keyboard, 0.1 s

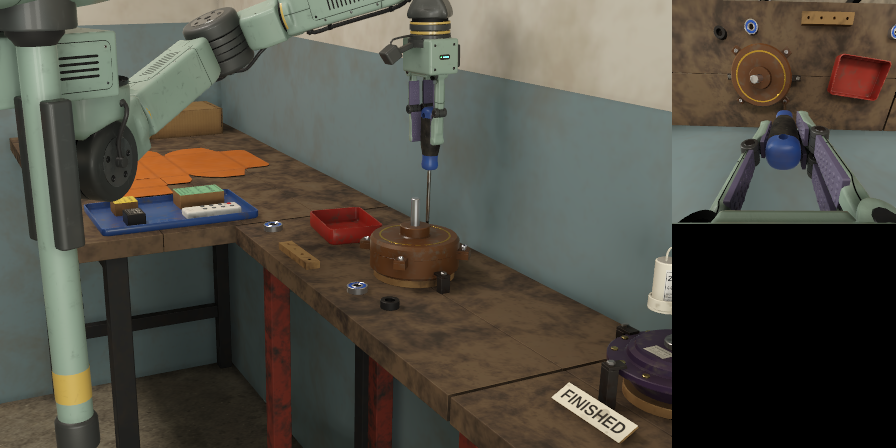R 150 265 1421, 3 100 0, -44 1 90, 31. Base. Camera 1282, 0 28 96, 100 0 0

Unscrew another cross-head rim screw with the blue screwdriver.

> s1 q12 x9
